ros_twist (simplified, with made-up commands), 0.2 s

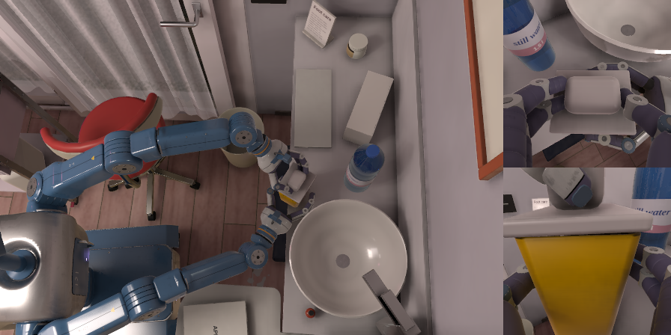R 818 185 77, 60 80 -4, 80 -60 2, 83, tips 0 -51 145, 12 50 147, -12 50 147. L 818 198 153, 58 -39 -72, -61 -79 -6, 51, tips 0 40 145, 12 -28 146, -12 -27 145. Camera 746 -169 1416, -4 31 -95, 100 -6 -6

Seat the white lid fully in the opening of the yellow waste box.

right_twist: {linear: {x: -0.030, y: -0.031, z: 0.001}, angular: {x: -0.01, y: 0.00, z: 0.03}}
right_gripper: {position: 0.095}
right_thumb: {thumb_x: 0.000, thumb_y: -0.031, thumb_z: 0.000}
right_index: {index_x: 0.000, index_y: 0.028, index_z: 0.000}
right_middle: {middle_x: 0.000, middle_y: 0.029, middle_z: 0.000}
left_twist: {linear: {x: 0.021, y: 0.022, z: 0.017}, angular: {x: 0.04, y: -0.01, z: 0.21}}
left_gripper: {position: 0.036}
left_thumb: {thumb_x: 0.000, thumb_y: 0.000, thumb_z: 0.000}
left_index: {index_x: 0.000, index_y: 0.000, index_z: 0.000}
left_middle: {middle_x: 0.000, middle_y: 0.000, middle_z: 0.000}
